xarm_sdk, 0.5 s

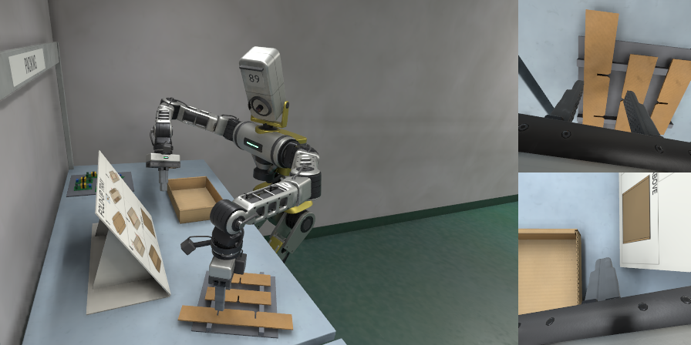R 468 -48 117, 19 41 -89, 98 -7 17, 0. L 551 469 71, -1 0 -100, -73 -68 1, 58. Base. Camera 901 947 615, -62 -70 -36, -77 63 9
right.set_servo_cartesian([467.8, -47.6, 117.3, 168.9, -24.8, 90.5])
right.set_gripper_position(0)
left.set_servo_cartesian([550.6, 469.2, 71.0, 179.6, 0.0, -47.1])
left.set_gripper_position(448)
base.move(0.0, 0.0, 0.0)

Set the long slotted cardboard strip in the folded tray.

right.set_gripper_position(1)
left.set_servo_cartesian([551.8, 481.6, 70.0, 180.1, -0.2, -40.6])
base.move(-0.2, 0.0, 0.0)
